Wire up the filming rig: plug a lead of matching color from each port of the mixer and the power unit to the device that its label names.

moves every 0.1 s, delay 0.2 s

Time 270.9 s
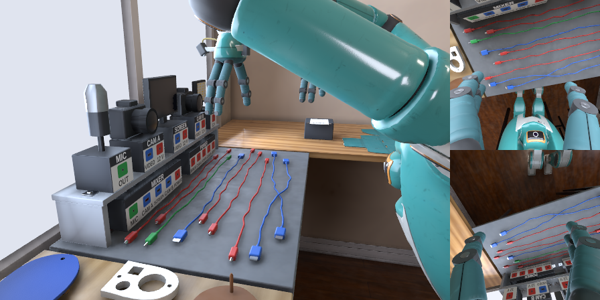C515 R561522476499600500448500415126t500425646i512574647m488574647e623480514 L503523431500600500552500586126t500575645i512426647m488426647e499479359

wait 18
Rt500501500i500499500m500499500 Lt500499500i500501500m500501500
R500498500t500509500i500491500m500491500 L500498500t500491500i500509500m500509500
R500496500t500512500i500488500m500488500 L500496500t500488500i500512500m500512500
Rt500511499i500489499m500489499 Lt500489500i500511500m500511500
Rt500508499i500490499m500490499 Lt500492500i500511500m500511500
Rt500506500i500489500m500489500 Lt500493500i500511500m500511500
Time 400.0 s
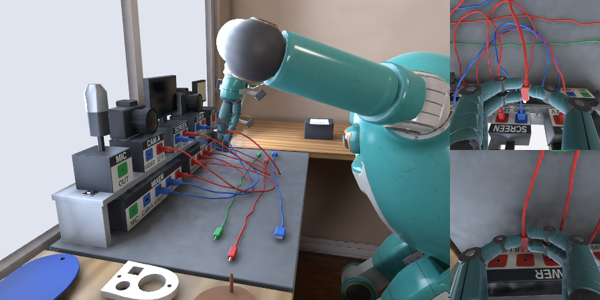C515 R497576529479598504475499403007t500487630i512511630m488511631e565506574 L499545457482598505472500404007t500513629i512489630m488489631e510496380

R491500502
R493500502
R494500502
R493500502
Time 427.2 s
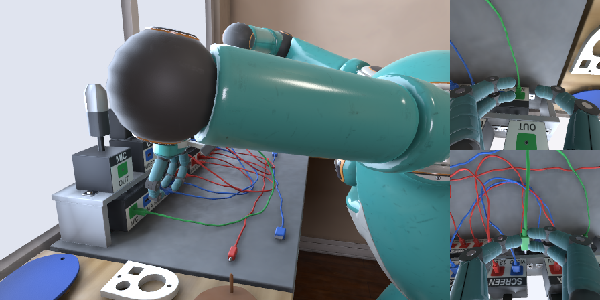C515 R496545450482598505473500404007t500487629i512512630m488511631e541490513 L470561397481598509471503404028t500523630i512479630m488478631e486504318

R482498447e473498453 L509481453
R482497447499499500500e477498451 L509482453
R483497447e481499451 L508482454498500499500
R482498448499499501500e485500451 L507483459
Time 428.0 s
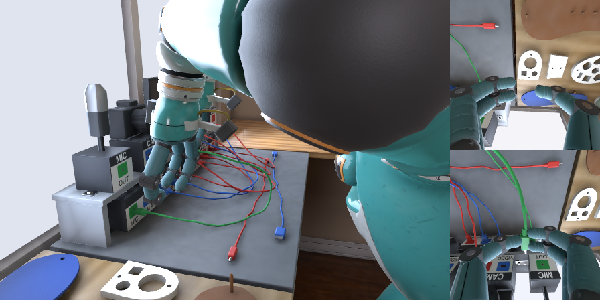C515 R480543405482598503474499403007t500487629i512512630m488511631e519489471 L478546359482598506472501404028t500523630i512479630m488478631e512497286

R469516504499500501500 L500499499
R476514507
R484510505
R492505502
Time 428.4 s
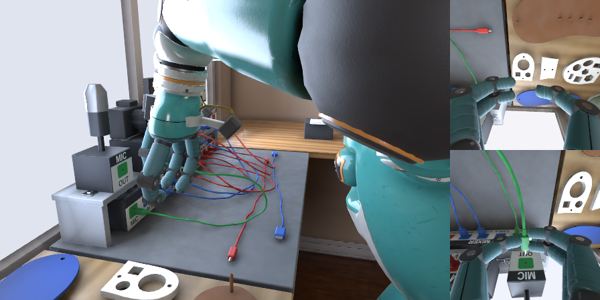C515 R466548400483598502475498403007t500487629i512512630m488511631e516495461 L479544355482598506471501404028t500523630i512479630m488478631e517497283

R497502500
hold
hold
R494500502500501501500
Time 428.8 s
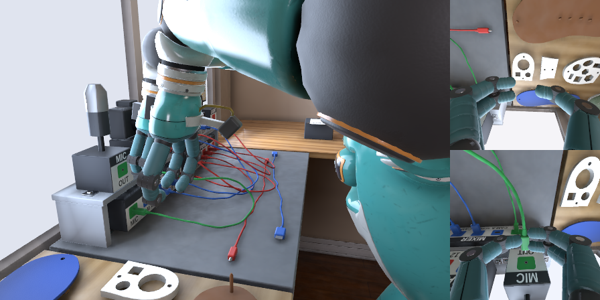C515 R462551401482598502475498403007t500487629i512512630m488511631e516497460 L479544355482598506472500404028t500523630i512479630m488478631e516497283

R488500503
R487500503501501501500
R489500503
R491500502500500501500
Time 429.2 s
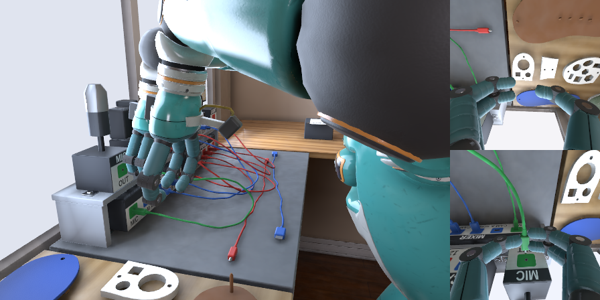C515 R459551402481598502474497404007t500487629i512512630m488511631e515498459 L479544355482598506472500404028t500523630i512479630m488478631e516497283

R493500502
R494500502
R494500502
R493500502
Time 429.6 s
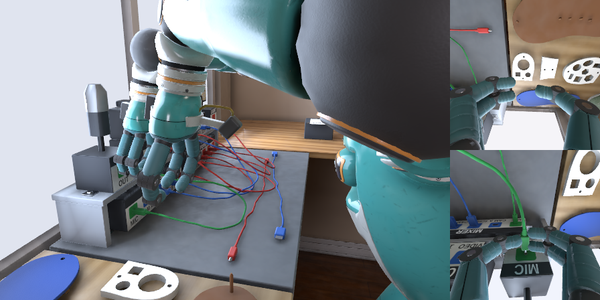C515 R455551403480598503473498404007t500487629i512512630m488512631e515499457 L479544355482598506472500404028t500523630i512479630m488478631e516497283

R492501503
R493501502
R491501503
R490502504
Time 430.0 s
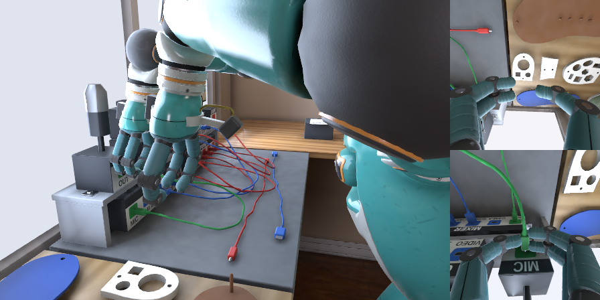C515 R453551403481598503474498404007t500487629i512512630m488511631e515500456 L479544355482598506472500404028t500523630i512479630m488478631e516497283

R490502504
hold
hold
R495502502
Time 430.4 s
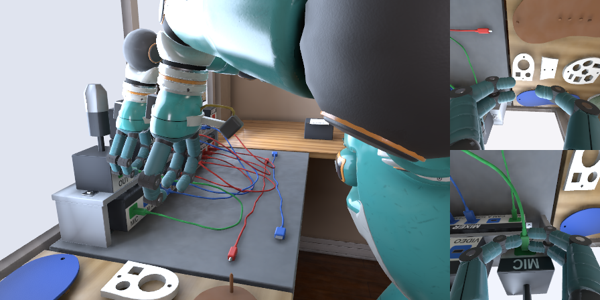C515 R452551403481598503474498404007t500487630i512512630m488511631e515500455 L479544355482598506472500404028t500523630i512479630m488478631e516497283

R497501502
R498501501
hold
hold
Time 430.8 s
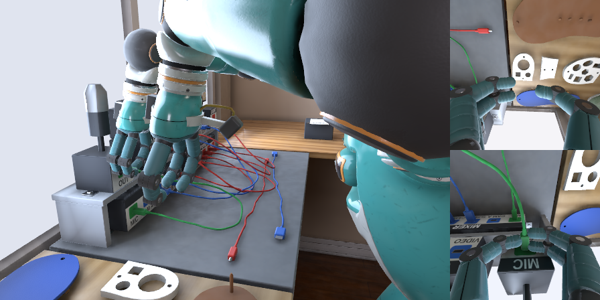C515 R452551403480598503474498404007t500487630i512512630m488511631e515500455 L479544355482598506472500404028t500523630i512479630m488478631e516497283

R499501501t500516490i500486491m500486491
R500500500t500506497i500495497m500495497
Rt500499500i500501500m500501500
Rt500498500i500502500m500502500 L500500500500499500500
Rt500496500i500504500m500503500 L502500503500496500500
Rt500496500i500504500m500504500 L504500507500492500500
Rt500491500i500509500m500509499 L506500511500487500500
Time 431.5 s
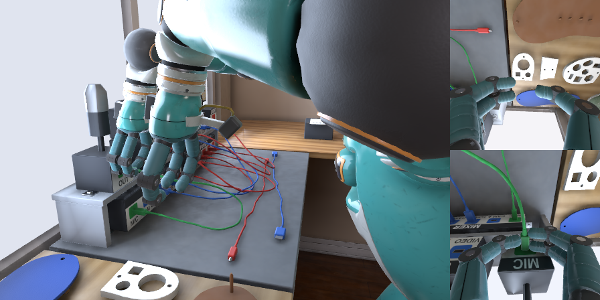C515 R452551403480598503474498404010t500486630i512513630m488513631e515500456 L479544355482598506472500404028t500523630i512479630m488478631e516497283

R501499500t500493500i500507501 L508500514500484500500
R503493499m500505500e503491501 L509500516500483500500
R507487498t500499500i500502500m500502500e503489502 L509500516500482500500
R513483496e504487505 L509500516500481500500
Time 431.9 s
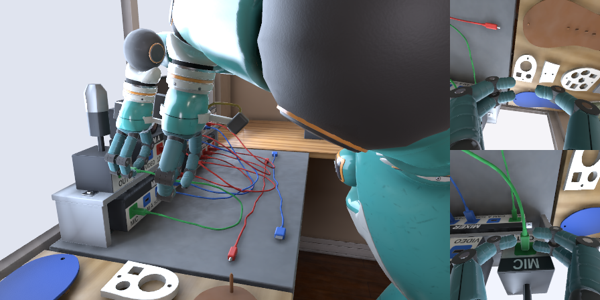C515 R452551403480598503473498404025t500478630i512520630m488520631e515500456 L481544359481598502489500401028t500523630i512479630m488478631e512497287

R520483495 L509501515500481499500
R529481496500501500500 L509500515500482499500
R536485500500503500500 L509500515500482500500
R533490518500508500500 L509500516501482500500
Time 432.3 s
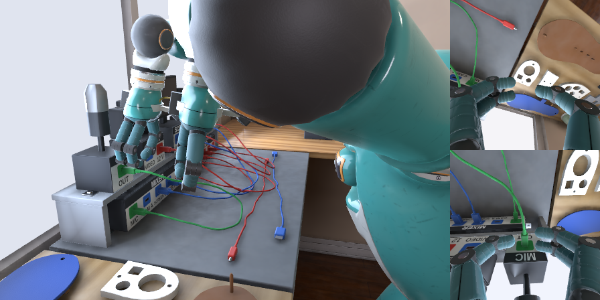C515 R458544402480598503474497404028t500477630i512522630m488522631e516494457 L485544366481598497517500401028t500523630i512479630m488478631e504495294

R527496536500512499500 L509500516501482500500e488493520
R522501547500515499500e511491546 L509500516500482500500
R519502550500516499500 L509500516500482500500
R518501550500516499500 L509500515500481499500
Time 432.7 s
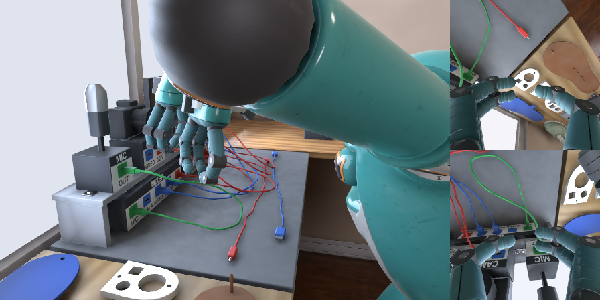C515 R471540409480598505463497407028t500477630i512522630m488522631e519489471 L489544372482598492542500409028t500523630i512479630m488478631e498494303

R518502550501516498500 L508500515500481499500
R518502550501516499500e520496540 L508500516500482500500
R518502550500516499500e523496539 L509501515501482500500
R519501550500516499500 L510501515501482500500
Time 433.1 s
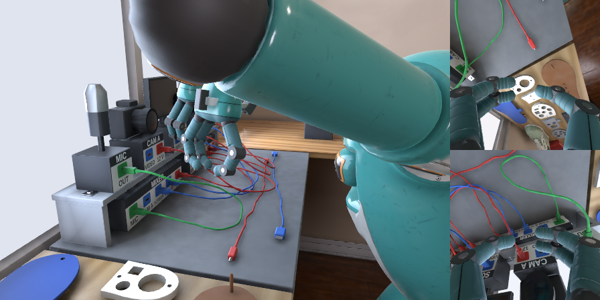C515 R480541430482598509442497418028t500477630i512522630m488522631e526487490 L493544378486598487566500425028t500523630i512479630m488478631e493491312

R518502550501516499500 L509500515500482500500
R518501550501516499500 L508500516500482500500
R518501550501516499500e530501532 L508500515500482499500
R518501549500516499500e532501530 L508500513500484499500
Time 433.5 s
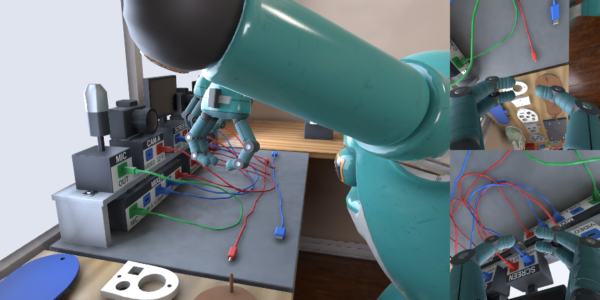C515 R488542452486598513425498434028t500477630i512522630m488522631e537486507 L497544385489598484583500445028t500523630i512479630m488478631e490489321

R518501549500516499500e534503529 L507500511500486500500
R518502550501516499500e534505527 L505500508500490500500
R518502550501516500500e535506524 L503500506500494500500
R518501550501516500500e536506522 L501500503501497500500
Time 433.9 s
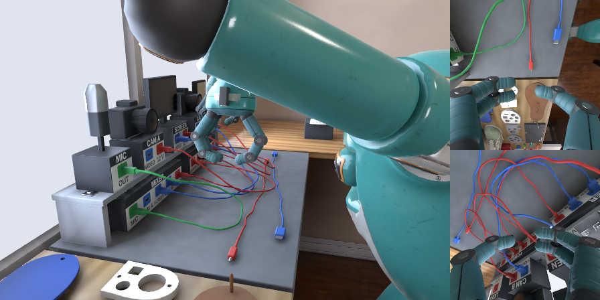C515 R497542473490598516411498454028t500477630i512522630m488522631e551487520 L500544390494598482594500467028t500523630i512479630m488478631e488488329

R518502550501516499500e535507519
R517501550500516499500e535506516
R517502550500516500500
R518501550501516500500
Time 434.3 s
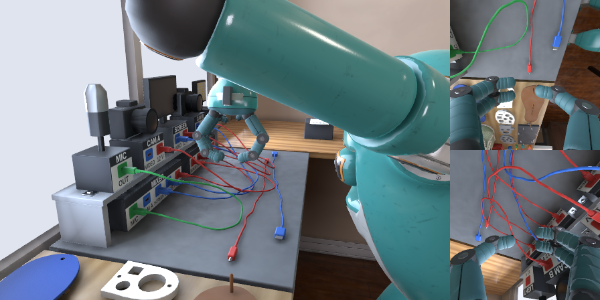C515 R505543495495598518403499477028t500477630i512522630m488522631e567490530 L501544392495598482596500472028t500523630i512479630m488478631e488487330

R518502549501516499500
R516501544501514499500
R514501538501512500500
R510501528501509500500
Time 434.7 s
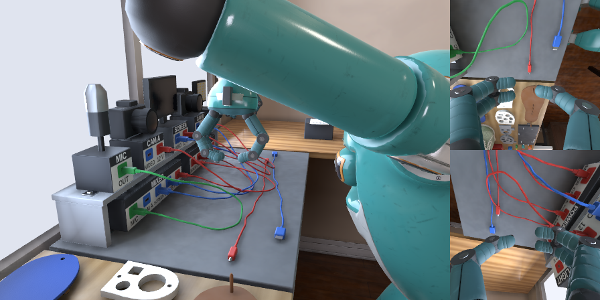C515 R513544517500598519400500501028t500477630i512522630m488522631e581494535 L501544392495598482596500472028t500523630i512479630m488478631e488487330

R506500519500506500500
R503500509
hold
hold
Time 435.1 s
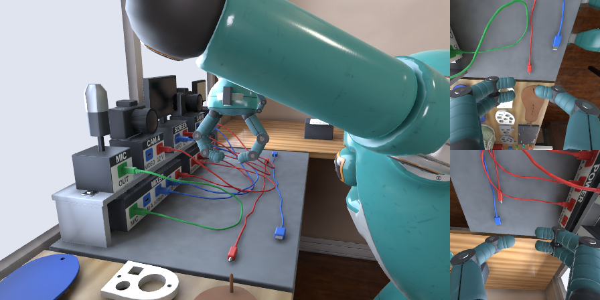C515 R518544529503598519401500515028t500477630i512522630m488522631e588496536 L501544392495598482596500472028t500523630i512479630m488478631e488487330

B499499500
B492495500
B479488500
B466480501
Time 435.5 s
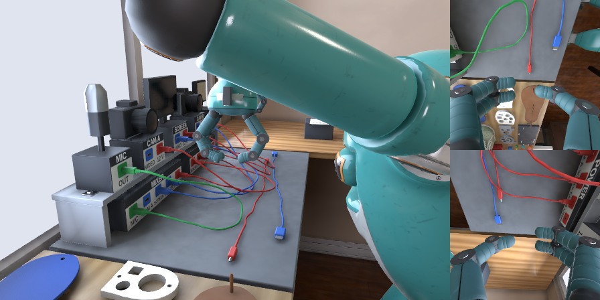C515 R519544530503598519401500515028t500477630i512522630m488522631e589496537 L501544392495598482596500472028t500523630i512479630m488478631e488487330

B458475501
B457475501
B464479501
B478487501
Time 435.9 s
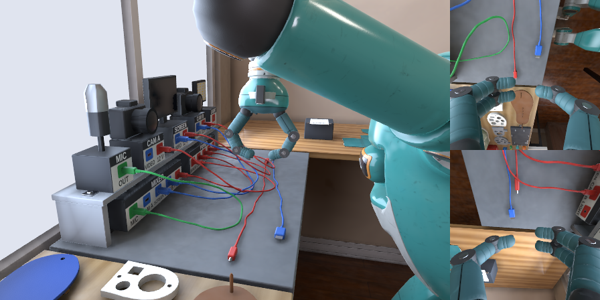C515 R536544534503598519401500515028t500477630i512522630m488522631e603496540 L518544396495598482596500472028t500523630i512479630m488478631e502487333

hold
hold
hold
hold
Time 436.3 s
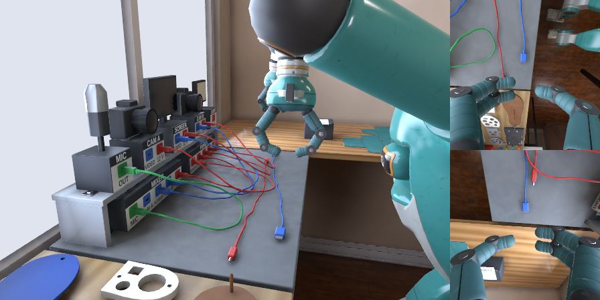C515 R544544536503598519401500515028t500477630i512522630m488522631e614496543 L527544398495598482596500472028t500523630i512479630m488478631e514487336

hold
hold
hold
hold
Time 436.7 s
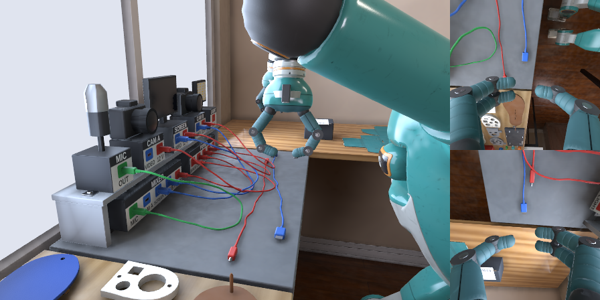C515 R544544536503598519401500515028t500477630i512522630m488522631e614496543 L527544398495598482596500472028t500523630i512479630m488478631e514487336

hold
R501510500 L501511500
R500523500 L500524500
R500536501 L500537501
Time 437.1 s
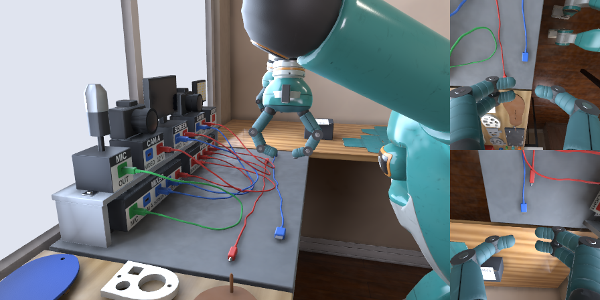C515 R544544536503598519401500515028t500477630i512522630m488522631e614496543 L527545398495598482596500473028t500523630i512479630m488478631e514487336

R500544501 L501544501
R501544501 L501545501
R501538501 L501539501
R501527501 L501528501
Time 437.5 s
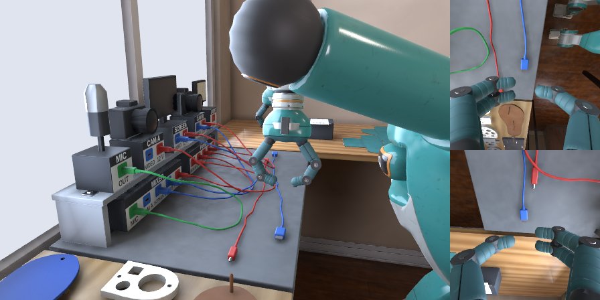C515 R544561536503598519401500515028t500477630i512522630m488522631e614498544 L527561398495598482596500473028t500523630i512479630m488478631e511494337

R500518500 L501518500500500500500e498506504
R500509500 L500509500
hold
L500500500
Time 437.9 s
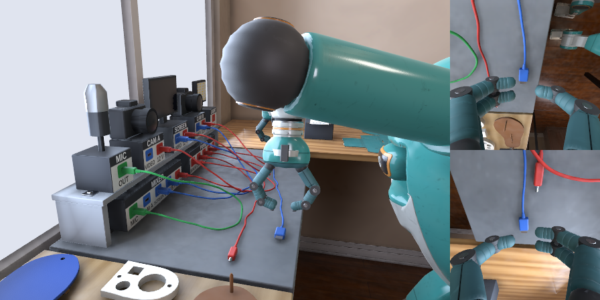C515 R544571537503598519401500515028t500477630i512522630m488522631e613501544 L527572398495598481596500473028t500523630i512479630m488478631e509501339

hold
R500501500 L500501500
R501509500500501500500 L499509499500501500500
R502517500 L499518499500502500500
R501520501 L499521499
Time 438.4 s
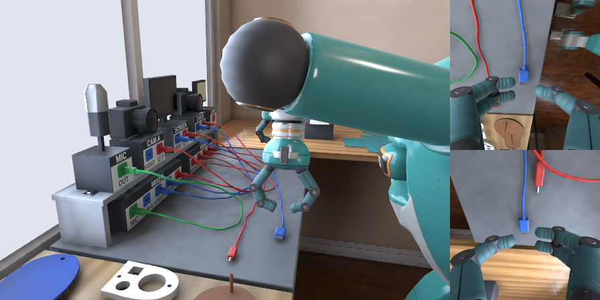C515 R544572537503598519401500515028t500477630i512522630m488522631e613501544 L527573398495598482596500472028t500523630i512479630m488478631e509501339

R501519501500501500500 L499518499500501500500
R501515500 L500514499
R500511500 L500512500
R500509500 L500510500
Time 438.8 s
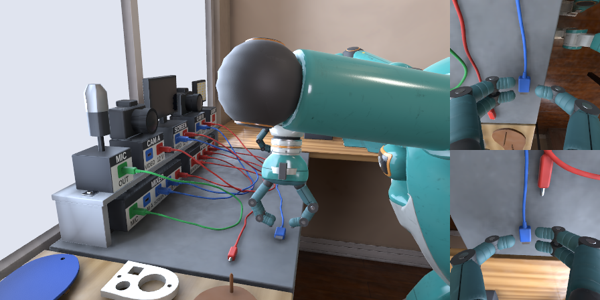C515 R545580537503598519401500517028t500477630i512522630m488522631e612503545 L527581398495598482595500470028t500523630i512479630m488478631e507506340

R500508500 L500507500
L500503500
L500501500
Ri500500501
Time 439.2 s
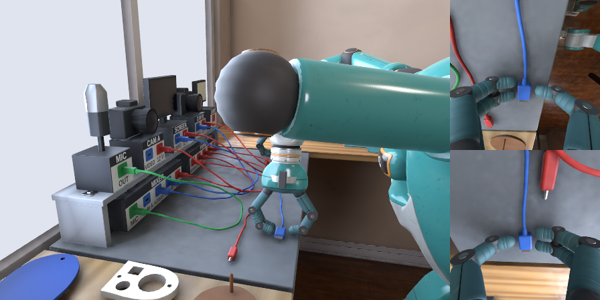C515 R544584537503598519401500517028t500477630i512522630m488522631e611504545 L527584398494598482596500470028t500523630i512479630m488478631e507508340

Li500499501
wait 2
Rt500505500i500495501m500495500 Lt500494500i500504501m500505500
hold
Ri500495500m500495500 Li500505501m500505500
Rt500503500i500495500m500495500 Lt500497500i500505500m500505500
Ri500495500m500495500 Li500505500m500505500
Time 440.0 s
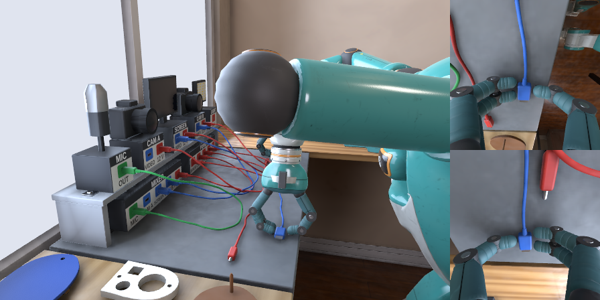C515 R544584537503598519401500517022t500480630i512519631m488519631e611504545 L527584398494598482596500470021t500519630i512481630m488481631e507509340

Rt500498500i500500501m500499500 Lt500502499i500500501m500501499
Rt500507495i500495497m500494496 Lt500494495i500506497m500507496
Rt500515489i500488493m500488492 Lt500485490i500512493m500513492
Rt500521486i500483490m500483490 Lt500479486i500517490m500517490
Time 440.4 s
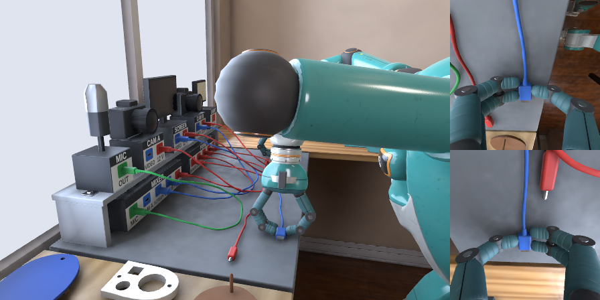C515 R544584537503598519401500517017t500481630i512515631m488516631e611504545 L527584398494598482596500470017t500518630i512485631m488485631e507509340

R500499500t500519487m500484491 L500499500t500480487
R500493500t500521487i500482490m500482491 L500493500t500479486i500518490m500518490
R500487501t500521486 L499487500
R499483500i500481489 L500483500
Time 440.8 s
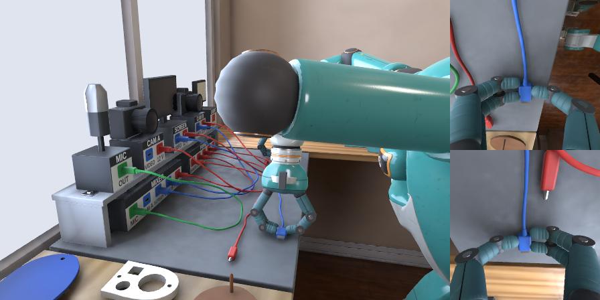C515 R545584537503598519401500517014t500483629i512515630m488514630e611504545 L527585398495598482596500470015t500517629i512485630m488486630e507509340

R500483500m500482489 L500483500i500519489
R500489500 L500489499
hold
R499499500 L500499500
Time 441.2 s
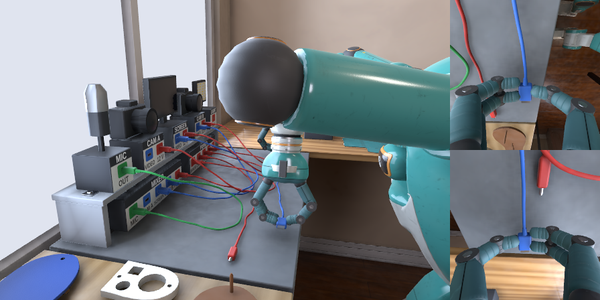C515 R545578537503598519401500517014t500483629i512515631m488514630e613502545 L527578398494598482595500470014t500517629i512485630m488486631e508505339

hold
hold
hold
hold
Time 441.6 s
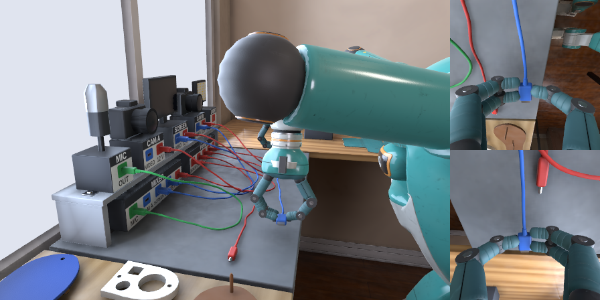C515 R544576537503598519401500517014t500483629i512515631m488514630e613502545 L527577398494598482595500470014t500517629i512485631m488486631e508504339

R500490500 L500489500
R501477499 L500476501
R507464497 L500463502e506478498
R513458493500499500500 L500456502500501500500e508474498
R516460487500496500500 L498458503500505500500e508476498
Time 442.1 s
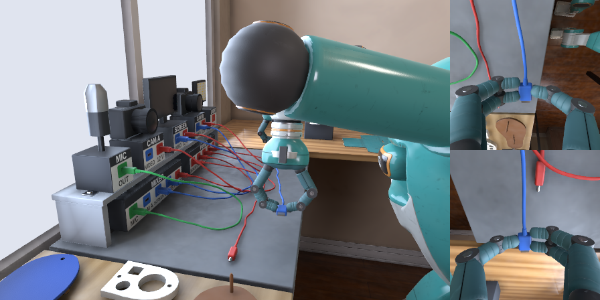C515 R545570537503598519401500517014t500483629i512515631m488514630e614501544 L527570398494598482595500470014t500517629i512485631m488486631e509502339

R515468480500492499500 L496466504500509500500
R504480477500488499500 L493479504500514500500
R493491476500485499500 L490490504500517500500
R487496476500483499500e484494498 L488495504500518500500
